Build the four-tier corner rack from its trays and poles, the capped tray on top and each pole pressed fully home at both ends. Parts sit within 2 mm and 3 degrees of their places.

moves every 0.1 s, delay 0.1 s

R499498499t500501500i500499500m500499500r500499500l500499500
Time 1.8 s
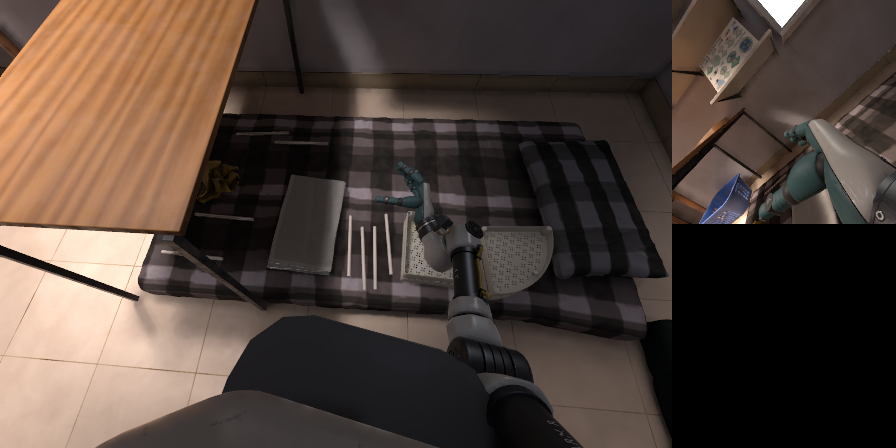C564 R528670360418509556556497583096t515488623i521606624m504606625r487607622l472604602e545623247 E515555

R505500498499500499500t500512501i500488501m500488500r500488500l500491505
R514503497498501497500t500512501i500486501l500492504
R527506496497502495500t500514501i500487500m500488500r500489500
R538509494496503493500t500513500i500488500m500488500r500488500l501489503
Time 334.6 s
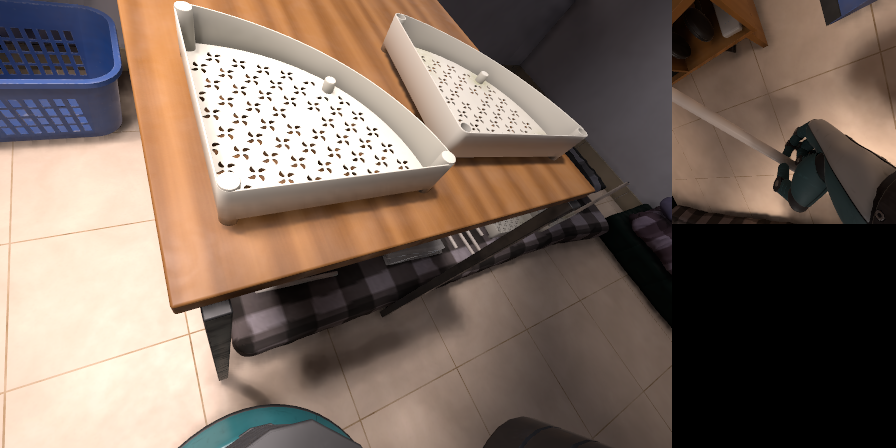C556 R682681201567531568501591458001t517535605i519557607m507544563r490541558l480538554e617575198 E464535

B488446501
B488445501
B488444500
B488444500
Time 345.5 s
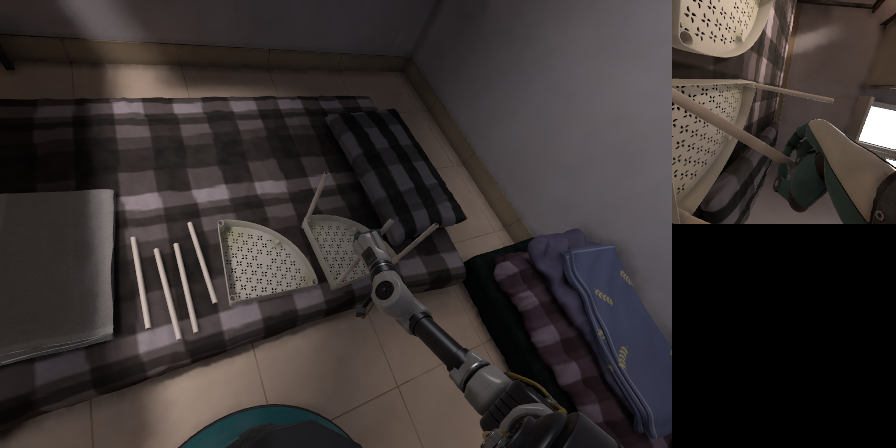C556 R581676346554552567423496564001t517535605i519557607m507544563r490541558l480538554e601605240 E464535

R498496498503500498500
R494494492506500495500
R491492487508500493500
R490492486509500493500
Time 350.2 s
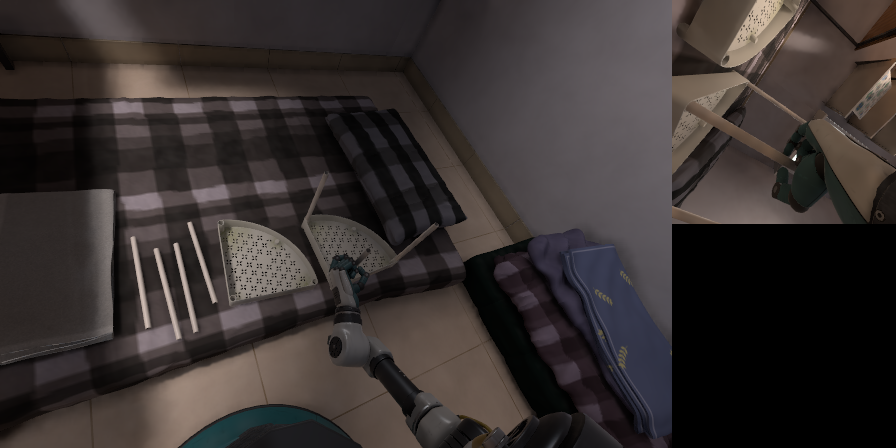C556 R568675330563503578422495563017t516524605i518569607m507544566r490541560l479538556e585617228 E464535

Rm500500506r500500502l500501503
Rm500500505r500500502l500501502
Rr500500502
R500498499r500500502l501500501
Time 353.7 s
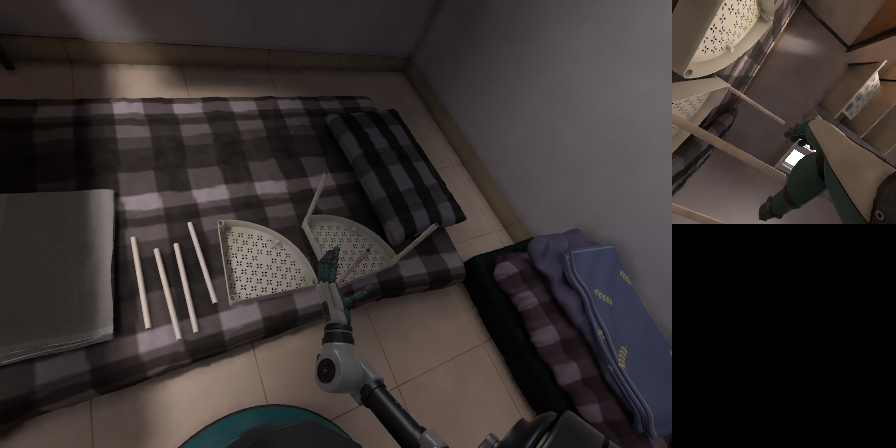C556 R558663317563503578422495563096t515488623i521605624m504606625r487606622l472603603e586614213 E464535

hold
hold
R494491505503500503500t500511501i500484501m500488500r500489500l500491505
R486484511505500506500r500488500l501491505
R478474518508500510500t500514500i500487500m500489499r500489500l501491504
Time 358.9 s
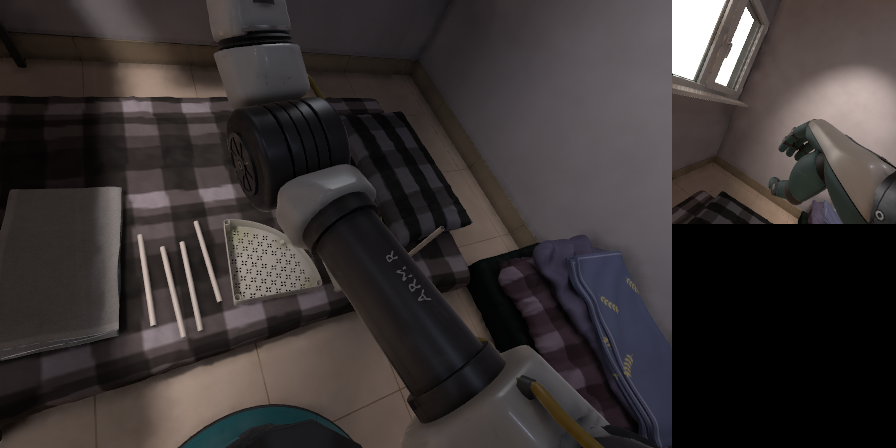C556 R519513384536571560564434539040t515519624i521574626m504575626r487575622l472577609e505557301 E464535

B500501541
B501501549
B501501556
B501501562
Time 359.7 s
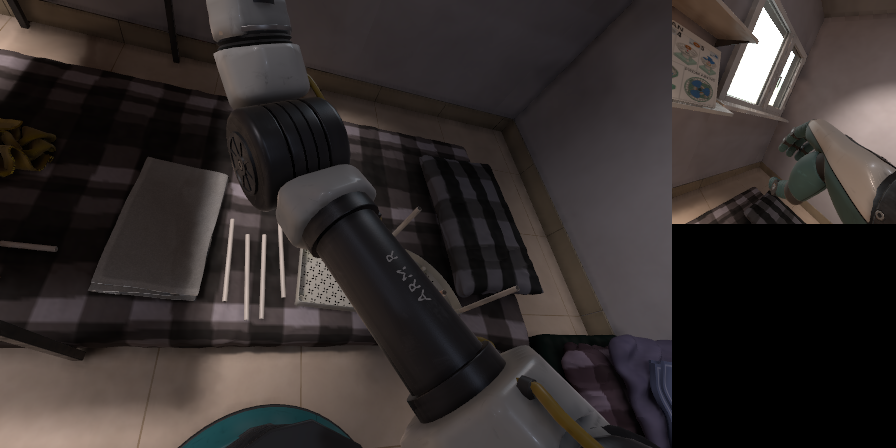C556 R519512384536571560564434539040t515519624i521574626m504575626r487575622l472577609e505557301 E464535

B501502584
B501502585
B500502586
B500501585
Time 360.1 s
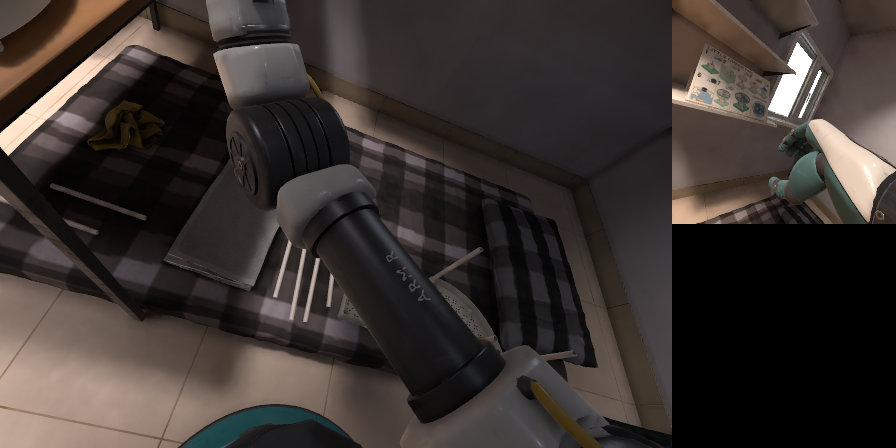C556 R519513384537571560564434539040t515519624i521574626m504575626r487575622l472577609e505557301 E464535

B501501584
B501501583
B501502580
B500502577
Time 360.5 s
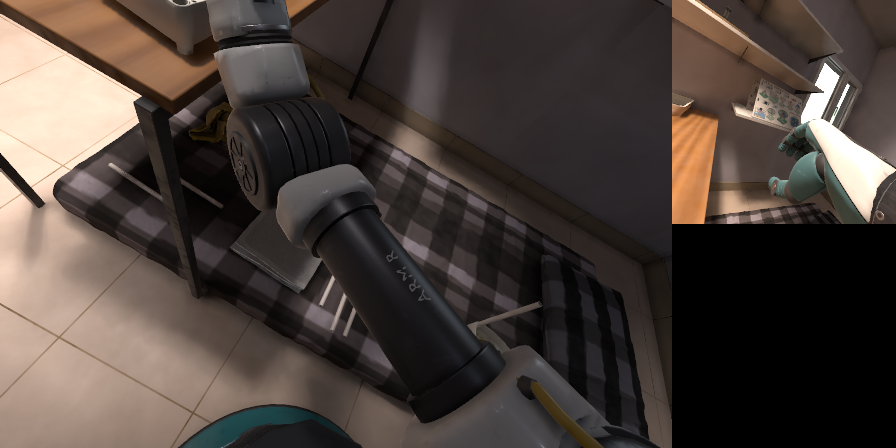C556 R519513384536571560564434539040t515519624i521574626m504575626r487575622l472577609e505557301 E464535

B500501571
B500501566
R501498499500500500500 B501501562
R500499499 B501501554
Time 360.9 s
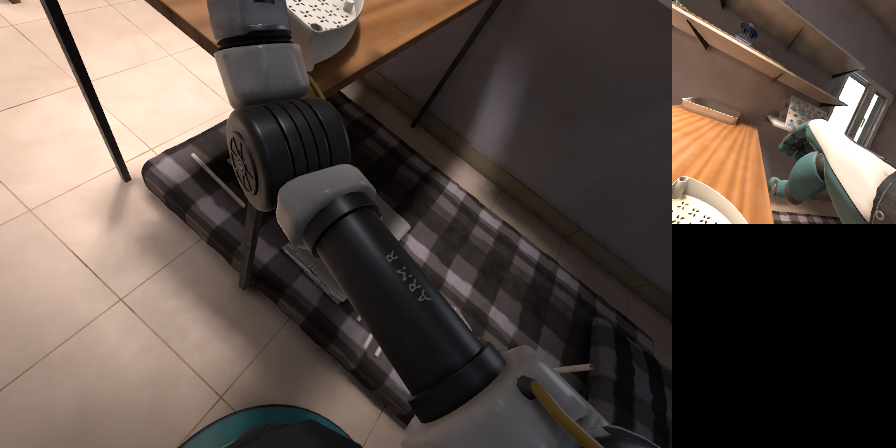C556 R519513384537571560564434539040t515519624i521574626m504575626r487575622l472577609e505557301 E464535

B501501547
B500501539
B500500531
B500500523
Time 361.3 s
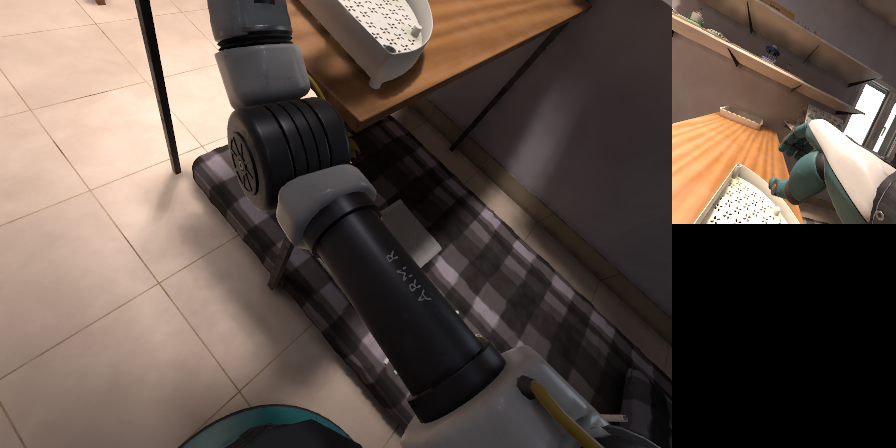C556 R519513384537571560564434539040t515519624i521574626m504575626r487575622l472577609e506557301 E464535

B500500515
hold
hold
hold
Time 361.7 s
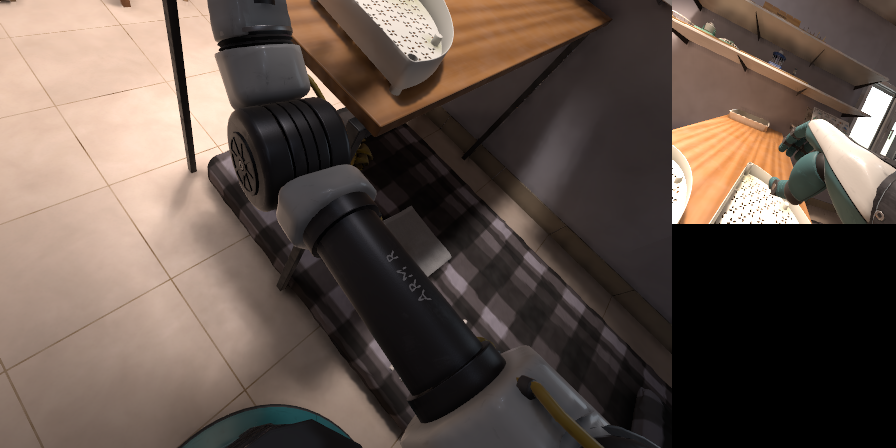C556 R519513384537571560564434539040t515519624i521574626m504575626r487575622l472577609e505557301 E464535

B500500500 E497491
E488467
E476435
E466405
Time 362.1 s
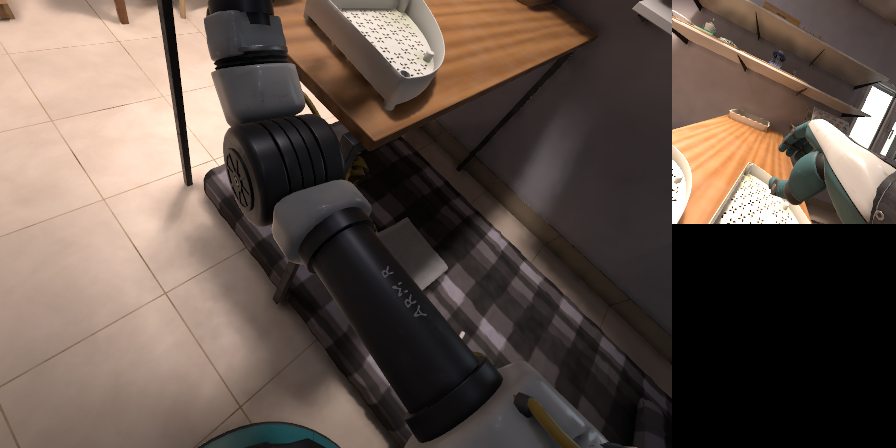C550 R514515383534571561563434542040t515519624i521574626m504575626r487575622l472577609e503560300 E461529

E461391
E463399
E473427
hold
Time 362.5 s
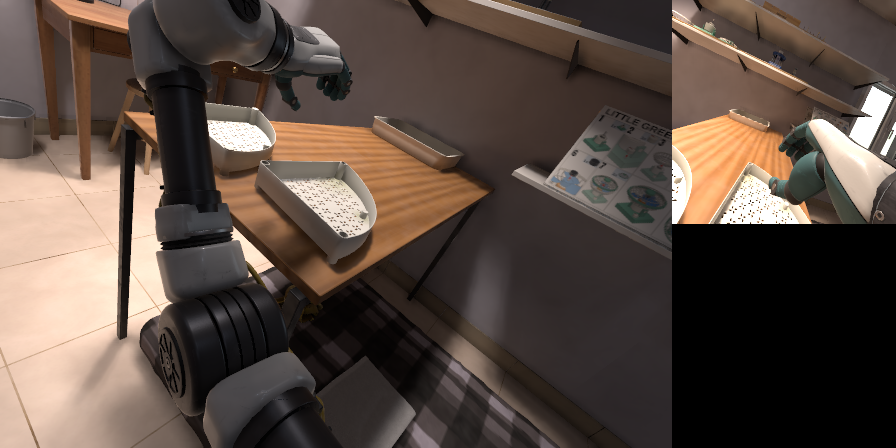C524 R493525380525571566556434551040t515519624i521574626m504575626r487575622l472577609e496570296 E453504

hold
hold
hold
hold
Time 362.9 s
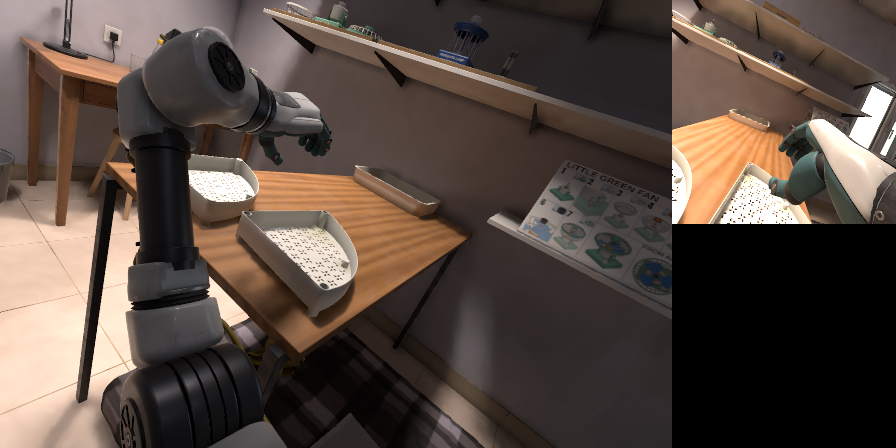C521 R490526380523571566554434552040t515519624i521574626m504575626r487575622l472577609e495571296 E451501

hold
R500499499
R496506500497499500500
R493514502493497499500
R494517505489496500500
R497516507485496501500
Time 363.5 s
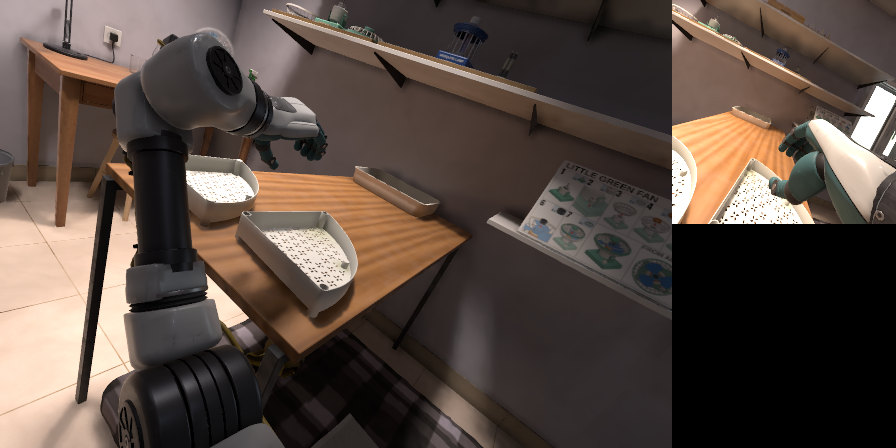C521 R488531381522575562553437558040t515519624i521574626m504575626r487575622l472577609e495571296 E451501

R500518507483496502500
R499522506482497502500
R495531504482498501500
R492534501484499501500
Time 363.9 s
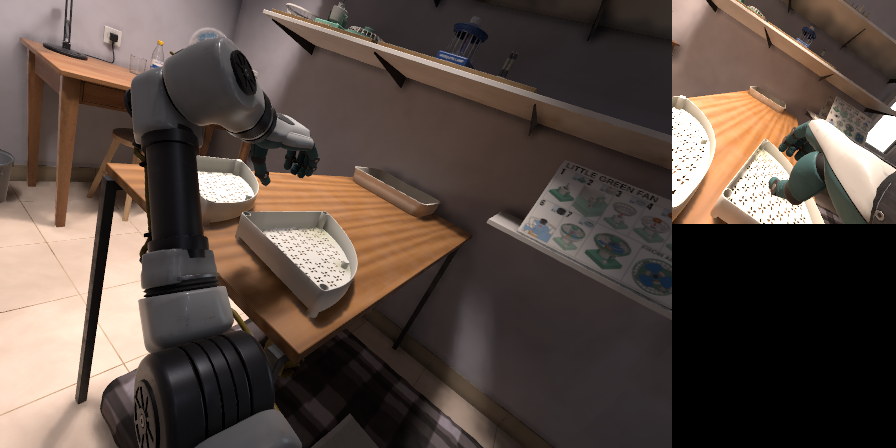C521 R487541383517589543551455573040t515519624i521574626m504575626r487575622l472577609e496566298 E451501

R491532498487499500500
R493523497491500500500
R496511497495500500500
hold
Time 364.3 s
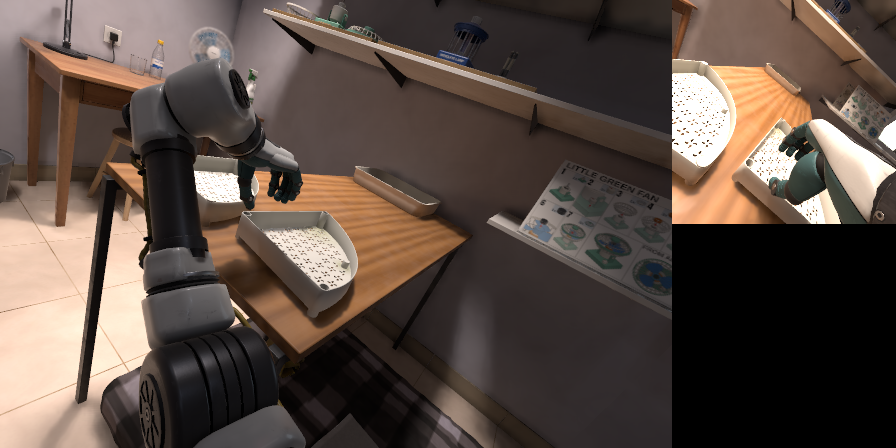C521 R484553383517595527551468580040t515519624i521574626m504575626r487575622l472577609e496567298 E451501

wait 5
R500498498
hold
hold
R500507499
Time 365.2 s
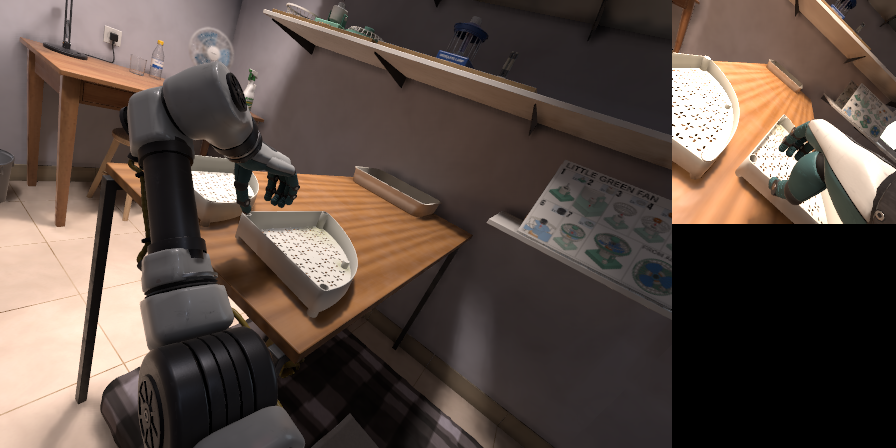C521 R484554383517595526551469580040t515519624i521574626m504575626r487575622l472577609e496567298 E451501

R500516500
R501524500
R501524499
R501523499
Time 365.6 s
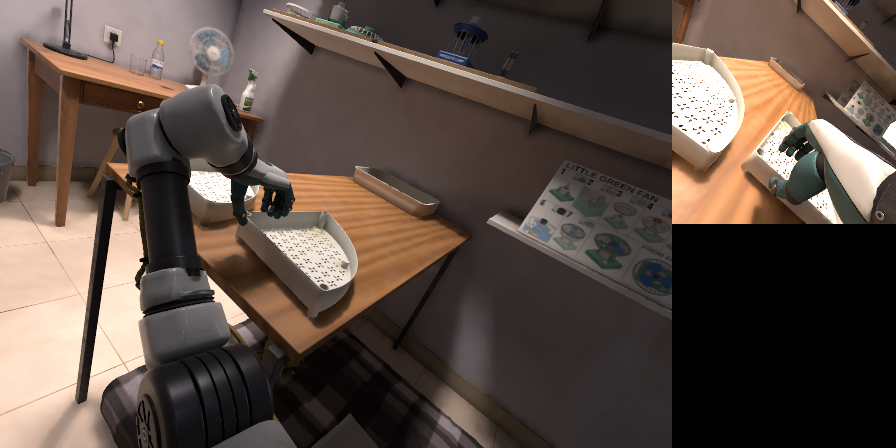C521 R484563383517595526551469580040t515519624i521574626m504575626r487575622l472577609e497574297 E451501

R500520499
R500517499
R500515498
R500509498
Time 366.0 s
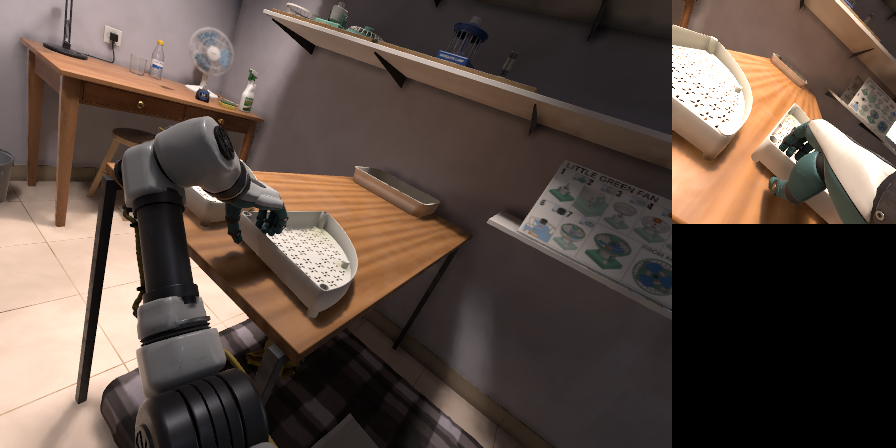C521 R484571383517595526551469580040t515519624i521574626m504575626r487575622l472577609e498580296 E451501

hold
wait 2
Rt500505500i500493499m500494499r500494500l500495500
hold
Rt500505500i500494500m500495500r500494500l500495500
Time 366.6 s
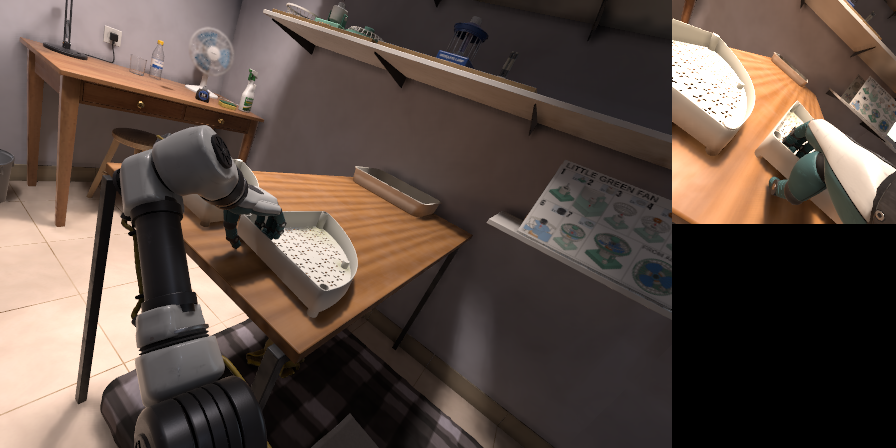C521 R484572383517595526551469580034t515522624i521570625m504571625r487572622l472574609e499581296 E451501

Rt500504500i500496500m500496500r500494500l500495500
Rt500504500i500496500m500496500r500494500l500495500
Rt500504500i500495500m500495500r500494500l500495500
Rt500504500i500495500m500495500r500494500l500495500
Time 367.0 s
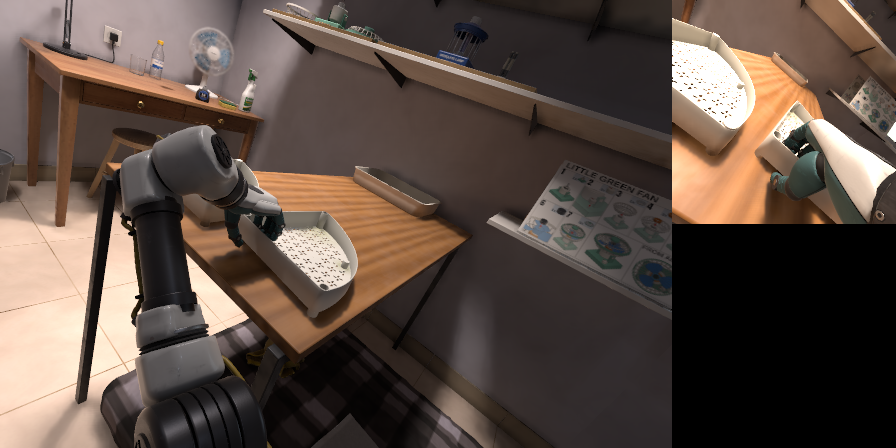C521 R484572383517595526551469580023t515527624i521564625m504566625r487564622l472568609e499581296 E451501

Rt500504500i500495500m500495500r500494500l500495500
Rt500504500i500495500m500495500r500494500l500495500
Rt500504500i500495500m500495500r500494499l500495500
Rt500504500i500495500m500495500r500494499l501495500
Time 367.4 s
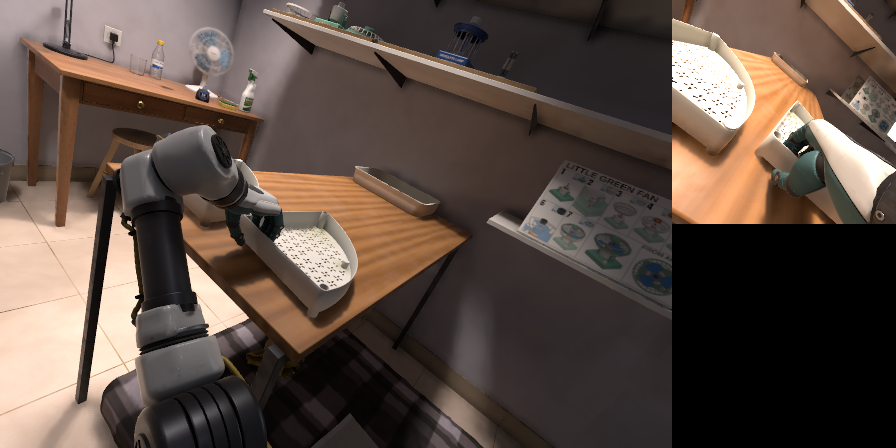C521 R484572383517595526551469580012t515532624i521558625m504559625r487556622l472561609e499581296 E451501

Rt500505500i500495500m500495500l501494500
Rt500505500i500494500m500495500l500495500
Rt500505500m500495500l500496500
Rt500506498i500495498m500499499r500496500l500495500
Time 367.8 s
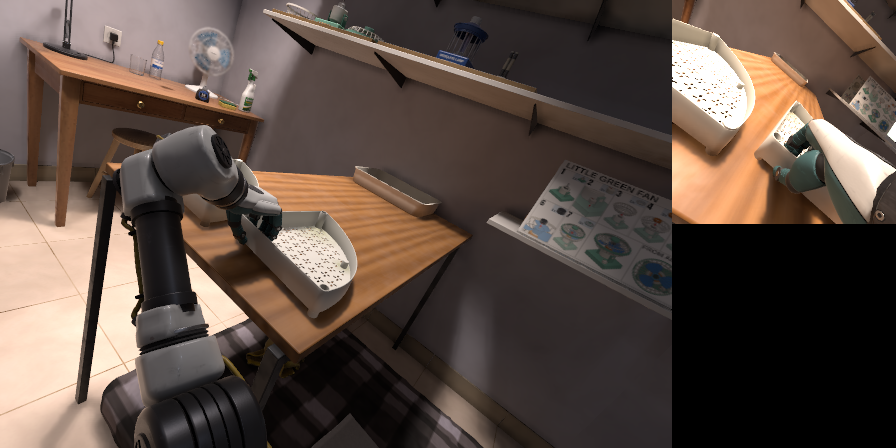C521 R484572383517595526551469580002t515536625i521554627m504553625r487551621l472554609e498581296 E451501

Rt502520492i499488495m500497498
Rt504532484i498482491m501494496
Rt504534482i498480490m501493496
Ri497479490m500493496r502494497l500499500
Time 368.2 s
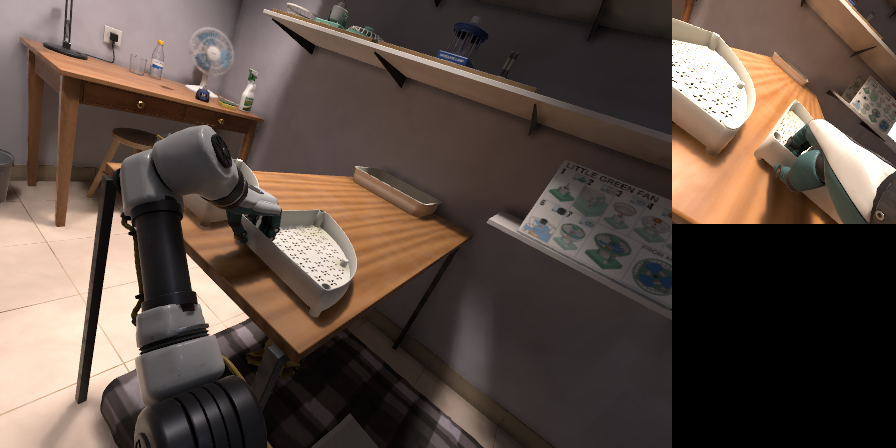C521 R484572383516595526551469580000t516539624i523552626m505551624r487549622l472550609e499581296 E451501

Rt503532483l501498499
Rl501497499
Ri498478489r501496498
hold
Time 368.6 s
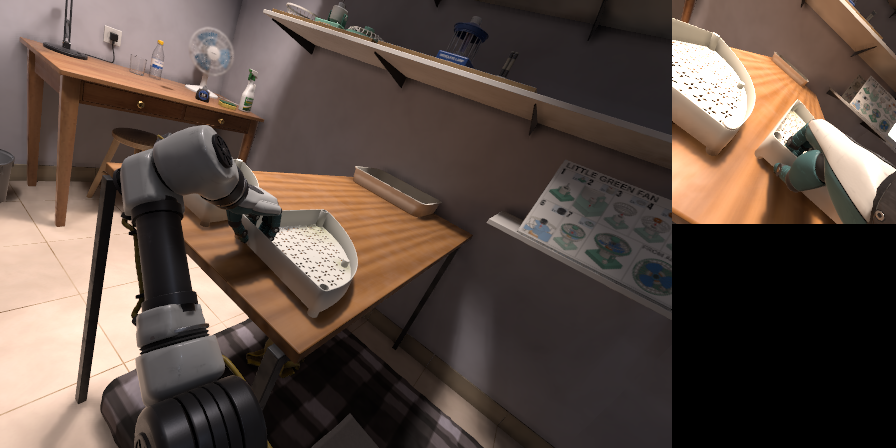C521 R484572383516595526551469580000t516540623i521552626m503550624r488548621l473548609e499581296 E451501

R500493499
R500486499
R501479498
R501475498
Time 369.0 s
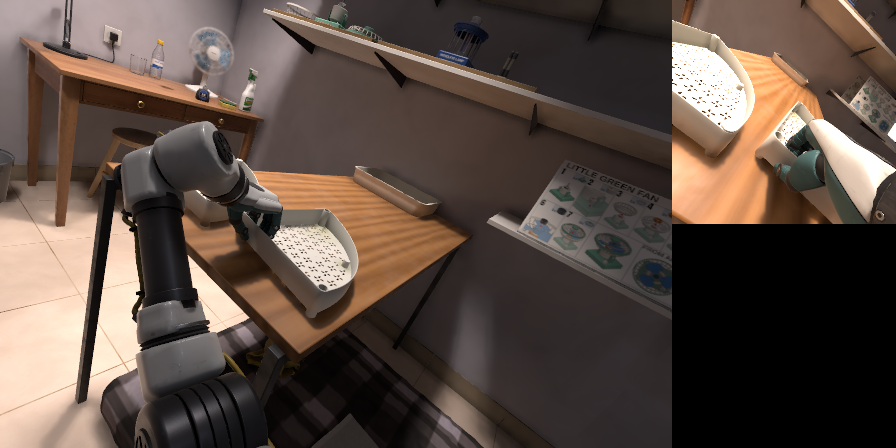C521 R484569383516595526551469580000t516540623i520552626m503550624r488547621l473548609e498578297 E451501

R500475498
R500477499
R500483499
hold
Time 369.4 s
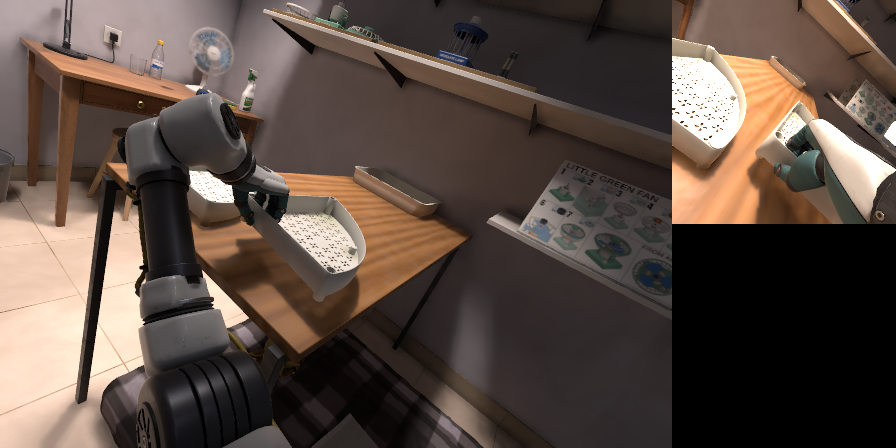C521 R484561383516595526551469580000t516540623i520552626m503550624r488547621l473548609e497572298 E451501

R500496498
hold
hold
Rt504531484i499478489r500497498
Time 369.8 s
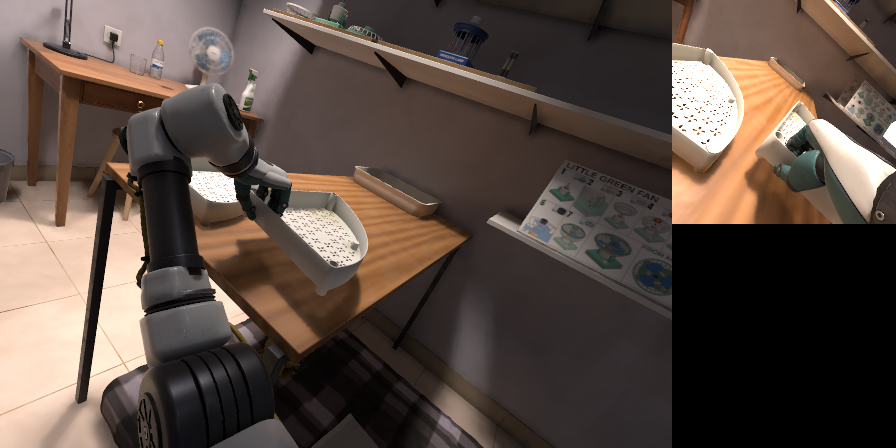C521 R484560383516595526551469580000t516540623i520552626m503550624r488547621l473548609e497571298 E451501

hold
hold
hold
Rt503532484
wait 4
B500500499
B500500495
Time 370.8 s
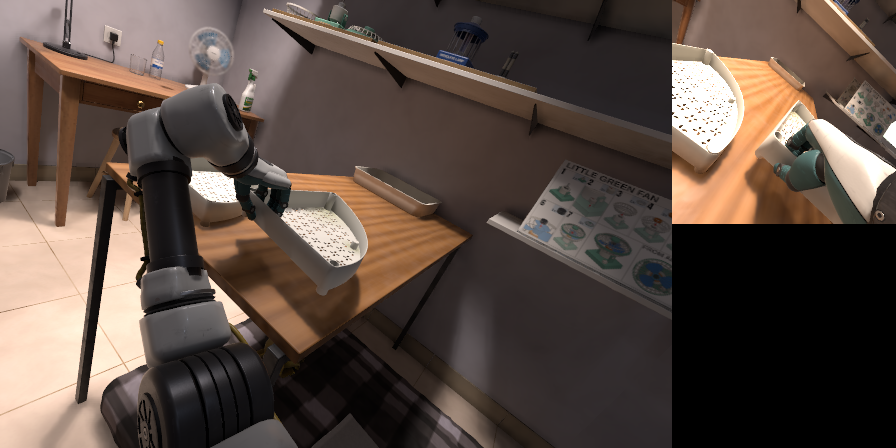C521 R484560383516595526551469580000t516540624i521552626m503550624r488548621l473548609e497571298 E451501

B500500488
B500500481
B500500475
B500500469
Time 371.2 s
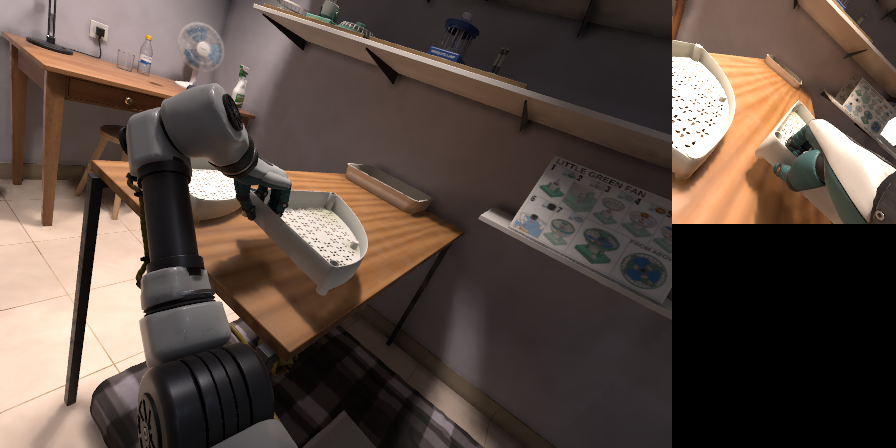C521 R484560383516595526551469580000t516540624i521552626m503550624r488548621l473548609e498571298 E451501

B500500463
B500500456
B500500450
B500500446
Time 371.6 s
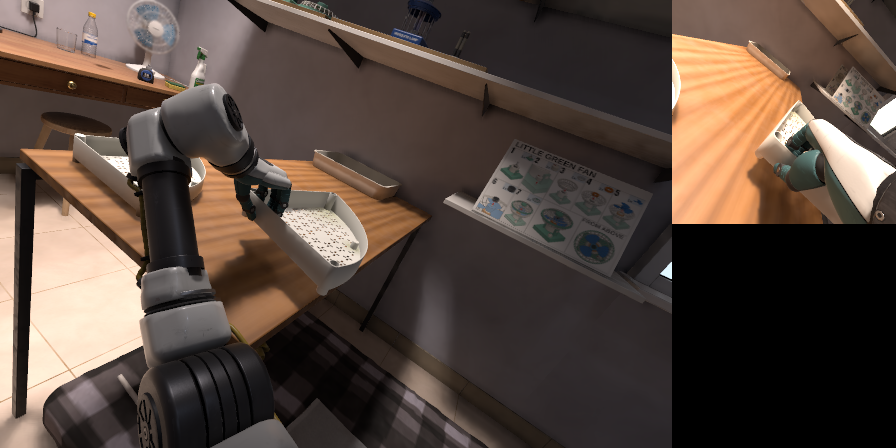C521 R484560383516595526551469580000t516540624i521552626m503550624r488548621l473548609e499571299 E451501

B500500440
B500500435
B500501432
B500501428
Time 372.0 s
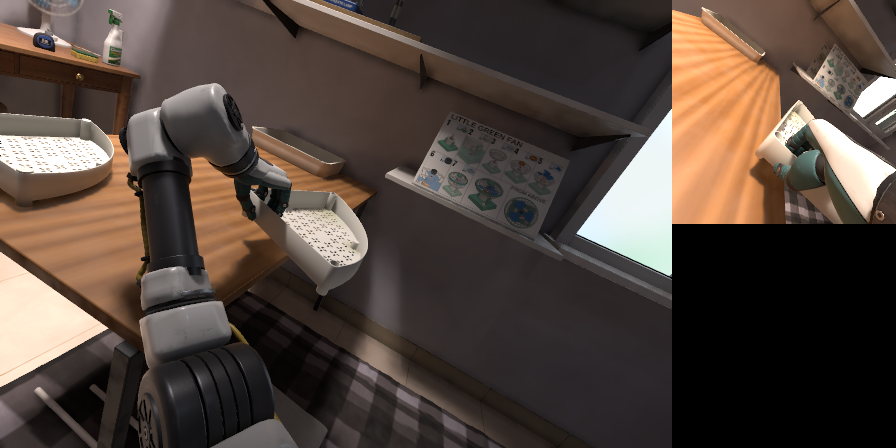C521 R484560383516595526551469580000t516540624i521552626m503550624r488548621l473548609e500571299 E451501

B500500424
B500500420
B500500418
B501500415
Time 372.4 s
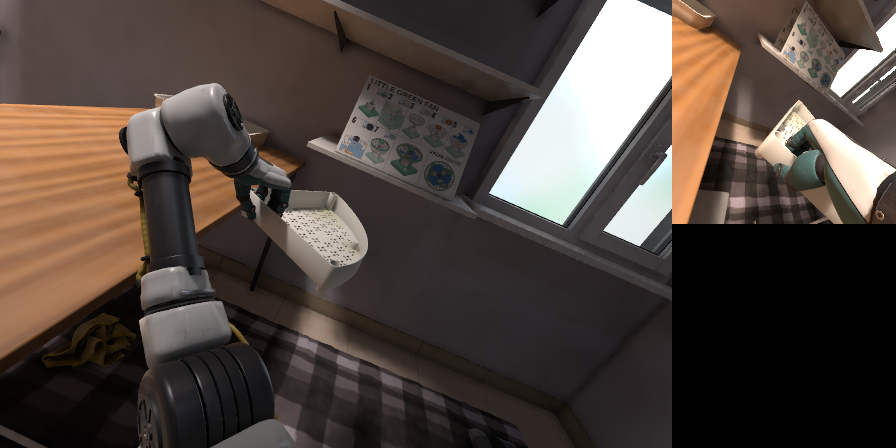C521 R484560383516595526551469580000t516540624i521552626m503550624r488548621l473548609e501571299 E451501

B501500414
B500500412
B500500411
B500501411
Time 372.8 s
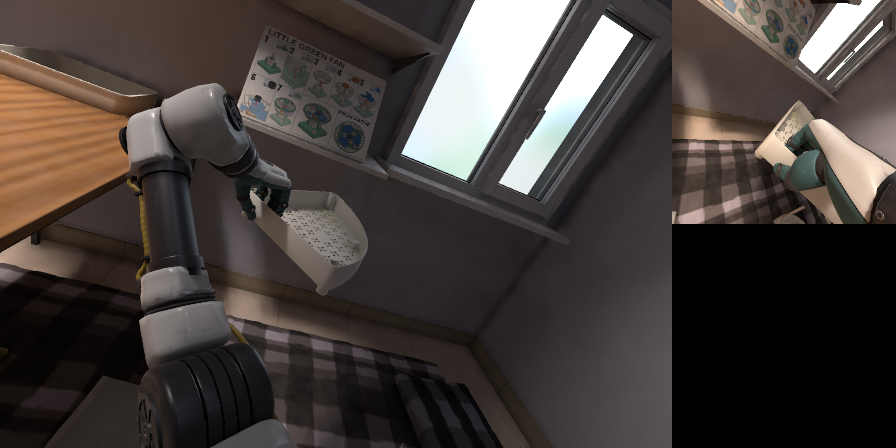C521 R484560383516595526551469580000t516540624i521552626m503550624r488548621l473548609e501571299 E451501

B500501412
B500500413
B500500415
B500500415
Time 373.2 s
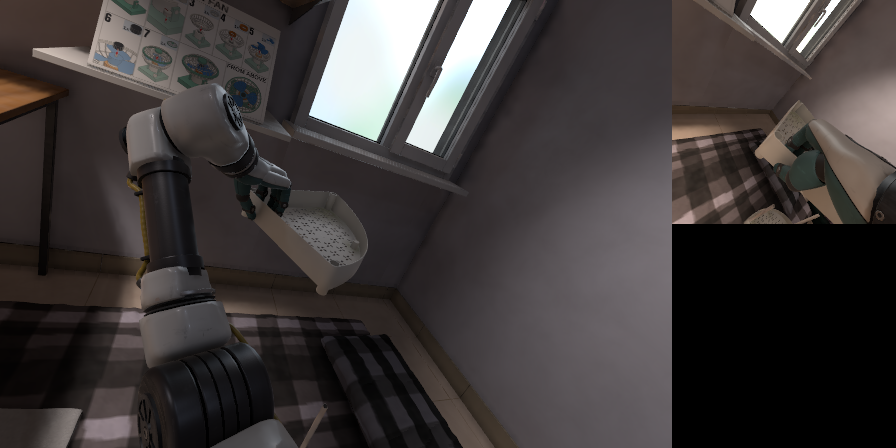C521 R484560383516595526551469580000t516540624i521552626m503550624r488548621l473548609e501571299 E451501

B500500417
B500500420
R500497498501500499500 B500500423
B500501427
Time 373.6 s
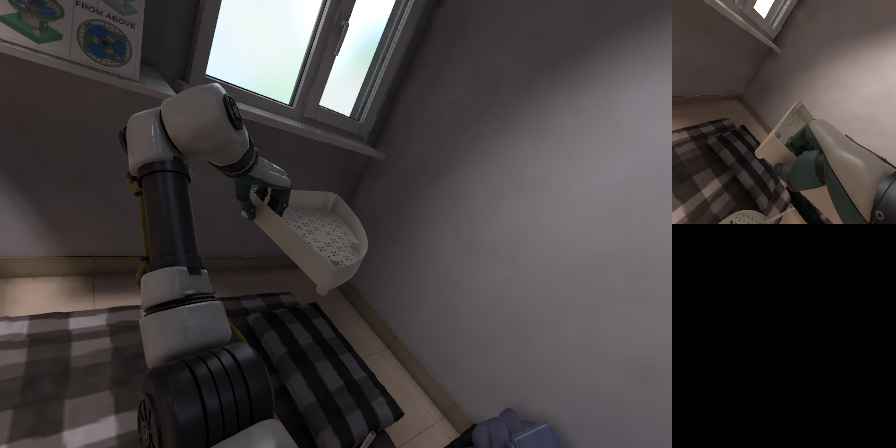C521 R484560383516595526551469580000t516540624i521552626m503550624r488548621l473548609e500571299 E451501

B500501432
B500500435
B501500440
B501500445
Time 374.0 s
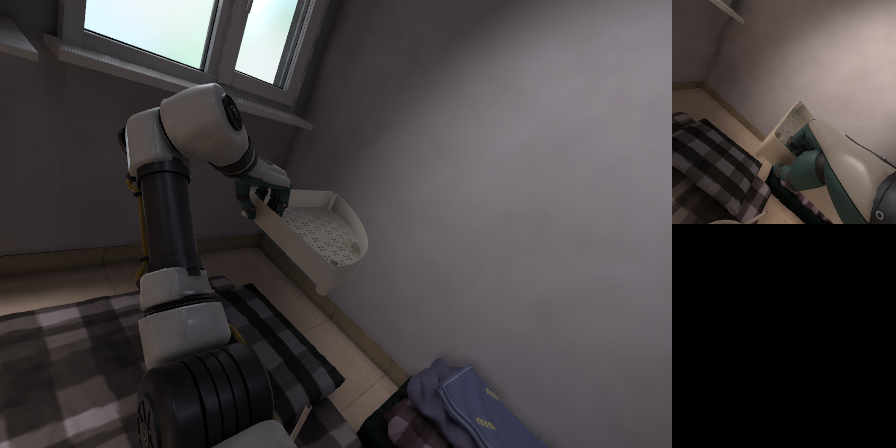C521 R484559383516595527551469580000t516540624i521552626m503550624r488548621l473548609e499572299 E451501

R500498499 B500500450
B500500456
B500500462
B500500468
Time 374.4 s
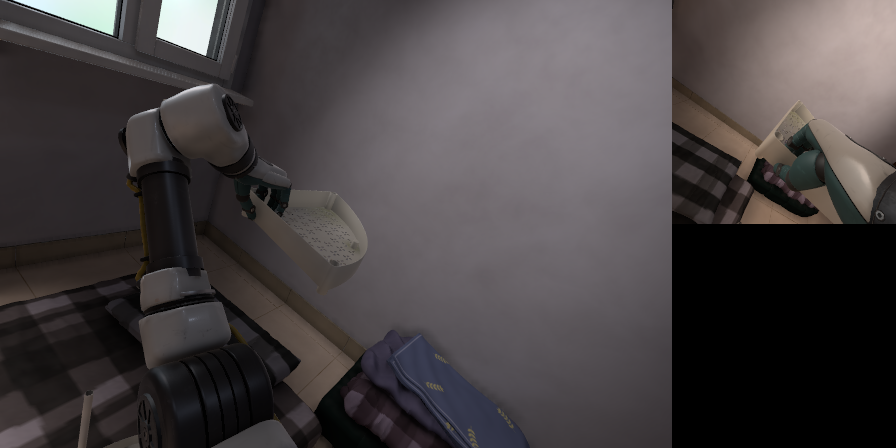C521 R484560383516595527551469580000t516540624i521552626m503550624r488548621l473548609e498572298 E451501

B500500474
B500500480
B500500487
B500500494
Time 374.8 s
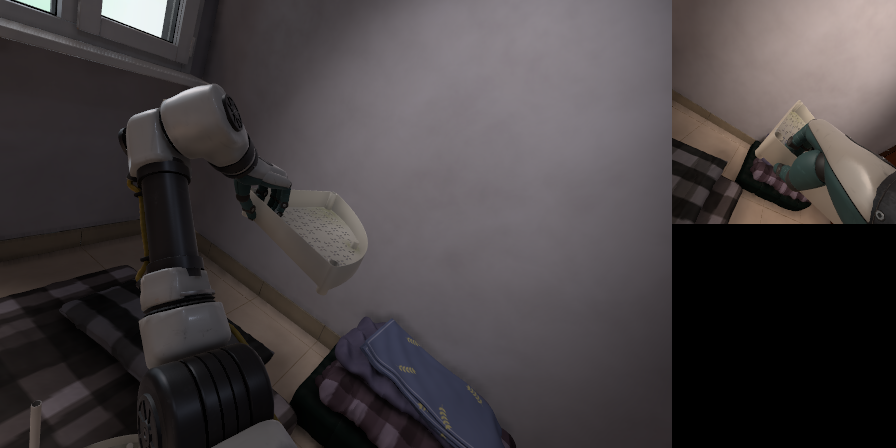C521 R484560383516595527551469580000t516540624i521552626m503550624r488548621l473548609e497572298 E451501

hold
hold
E504504
E524523
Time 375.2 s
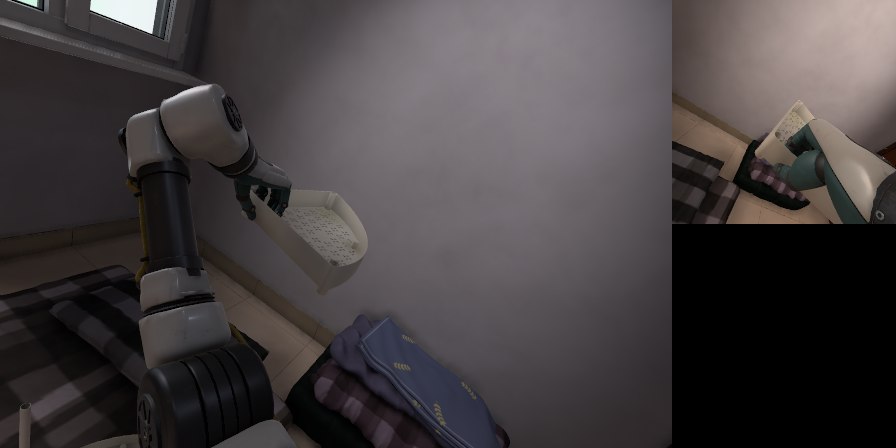C521 R485560383517595527551469580000t516540624i521552626m503550624r488548621l473548609e497572298 E452501

E554553
E585583
E602600
E599597
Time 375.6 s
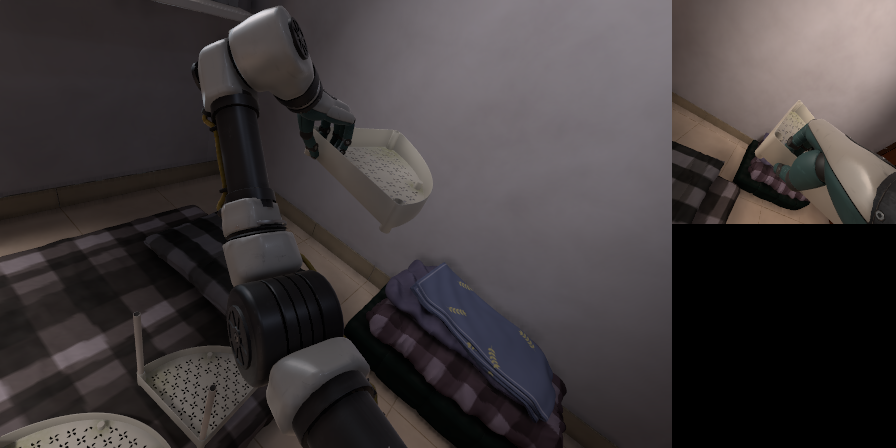C541 R526551383523595521571469563000t516540624i521552626m503550624r488548621l473548609e515563298 E468517

E575574
hold
hold
hold
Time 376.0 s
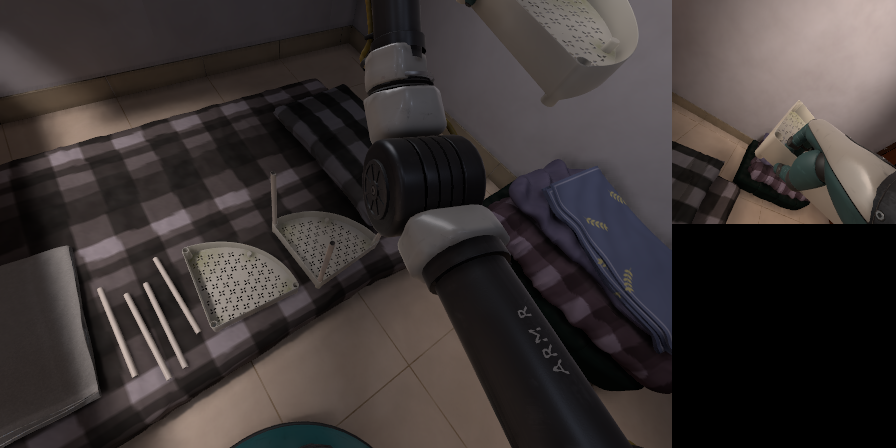C559 R561545376527595515583469545000t516540624i521552626m503550624r488548621l473548609e530557296 E482531

hold
hold
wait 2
R496502499499496501500
R492508499498492502500
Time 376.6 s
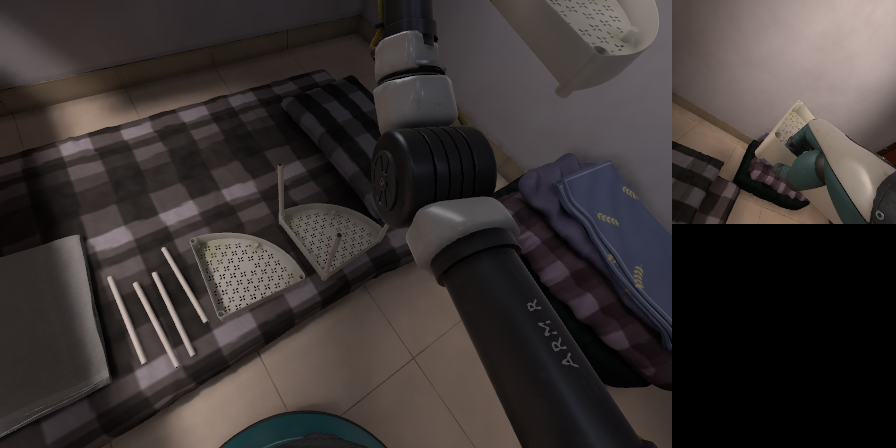C560 R561545376526595515583469546000t516540624i521552626m503550624r488547621l473548609e531557295 E483532

R489514499497488503500
R487517498497485504500
R487519498497483505500
R488520498497482505500
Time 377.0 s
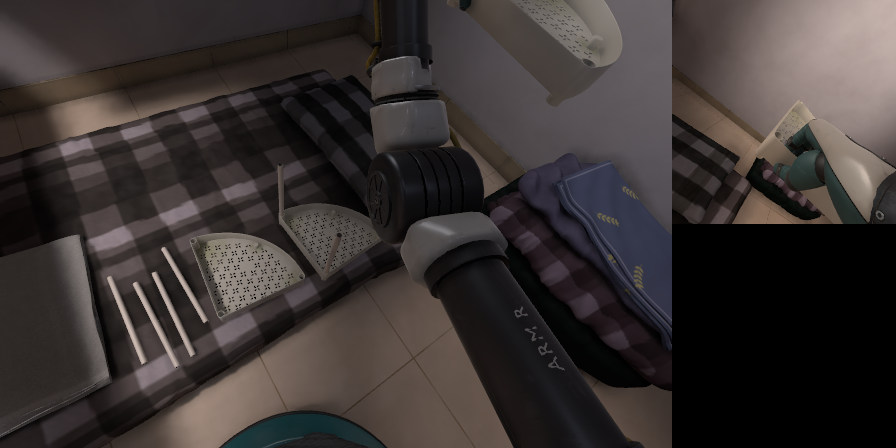C560 R556553376517597516574477563000t516540624i521552626m503550624r488548621l473548609e531565294 E483532

R490521497496481505500
R491521496496481504500
R492519496497481504500
R493519496498481504500
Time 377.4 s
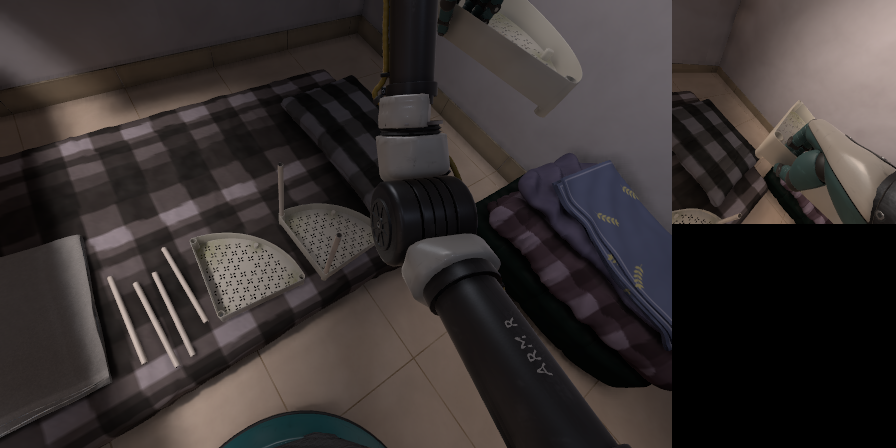C560 R552563375506599514555485582000t516540624i521552626m503550624r488548621l473548609e535574291 E483532

R494518495498480504500
R494518494497480503500
R495517492497480502500
R496518492498481502500
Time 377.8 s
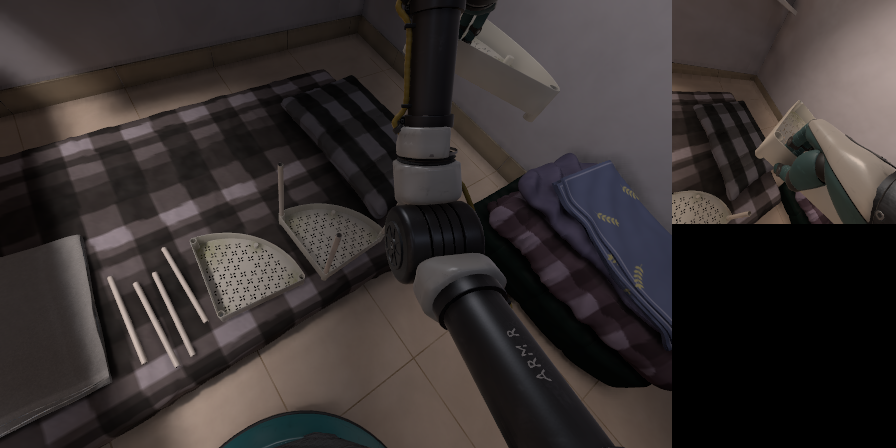C560 R549571373498599510530491595000t516540624i521552626m503550624r488548621l473548609e542581288 E483532

R496519491498481502500
R496519490498480502500
R495519488498480502500
R495520487498480502500
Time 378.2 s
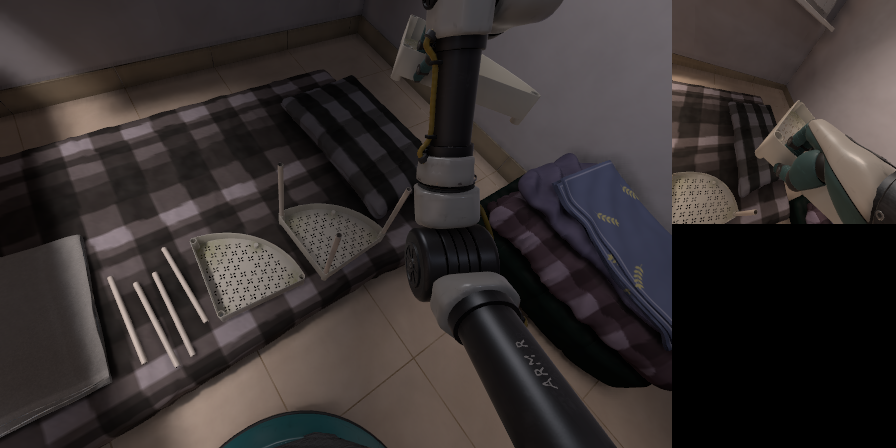C560 R547580369492600506503495600000t516540624i521552626m503550624r488548621l473548609e550588284 E483532

R494521486498480502500
R494522484498480502500
R493523482498481502500
R492524480498481503500
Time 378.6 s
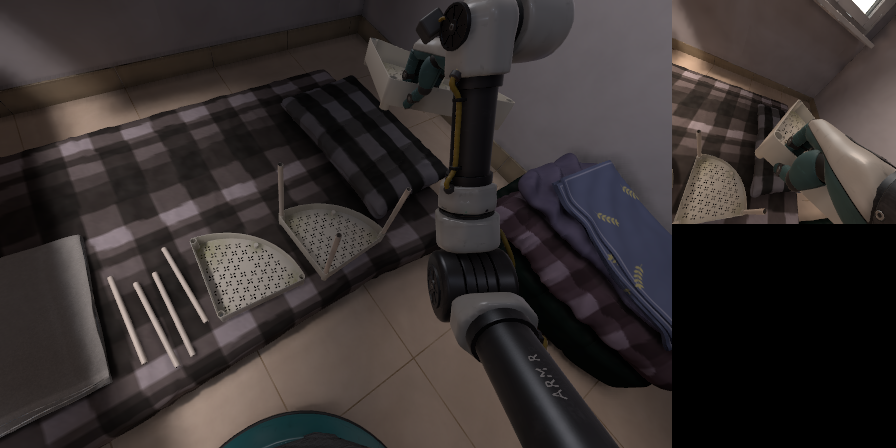C560 R545591363488599499475498597000t516540624i521552626m503550624r488548621l473548609e560594279 E483532

R490525478498481504500
R489526476498481504500
R487528473498480505500
R486529471498481506500
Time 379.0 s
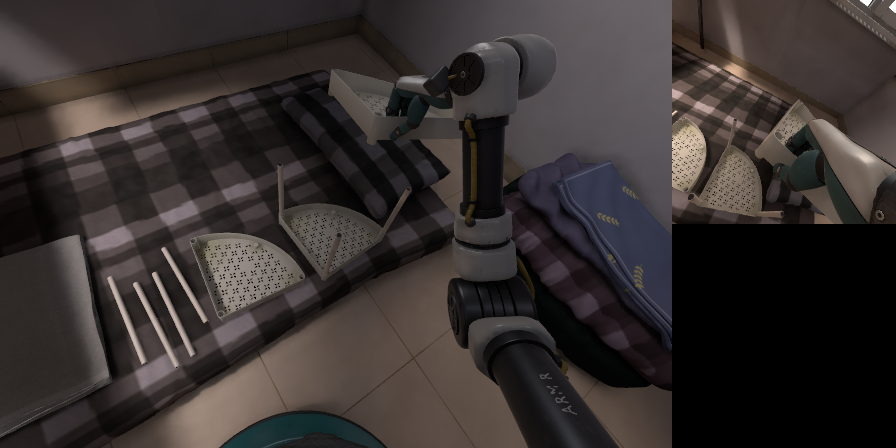C560 R540602353484598492449499586000t516540624i521552626m503550624r488548621l473548609e568600271 E483532

R485529469498482507500
R484528468499483508500
R486527473499487507500
R490527480499491505500
